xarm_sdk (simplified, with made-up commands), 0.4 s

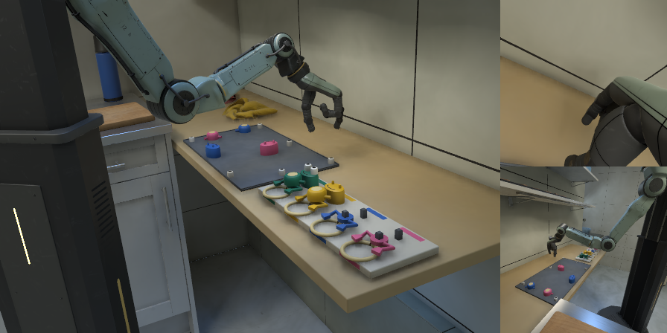R 579 -408 83, -1 -1 -100, 37 -93 0, 34, tips 20 19 149, 20 93 150, 8 53 90, -13 49 79. Base. Camera -778 -619 493, 89 29 -36, 28 -96 -8
arm.set_servo_cartesian([579.2, -407.9, 83.2, 179.8, 0.8, 21.8])
arm.set_gripper_position(254)
arm.move_thumb(19.6, 19.1, 148.8)
arm.move_index(19.6, 92.9, 149.9)
arm.move_middle(8.2, 52.6, 90.0)
arm.move_ring(-13.3, 48.8, 79.2)
base.move(0.0, 0.0, 0.0)

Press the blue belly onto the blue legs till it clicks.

arm.set_servo_cartesian([657.8, -308.8, 82.8, 180.1, -0.3, 53.1])
arm.set_gripper_position(252)
arm.move_thumb(19.7, 18.9, 148.8)
arm.move_index(19.6, 92.5, 149.9)
arm.move_middle(8.2, 51.9, 89.5)
arm.move_ring(-13.3, 48.8, 78.5)
